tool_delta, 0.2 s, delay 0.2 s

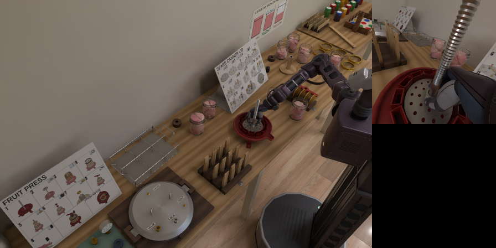R 367 1257 1157, -13 90 -41, -96 -2 27, 20, tips 13 23 104, 20 55 106, 4 56 105, -9 36 47, -18 35 42. Base. Camera 1331, 0 74 68, 100 0 0

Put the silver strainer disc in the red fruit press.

R499500504500500500487t500500501i500500499m500500499r500500500l501499501 B500500500
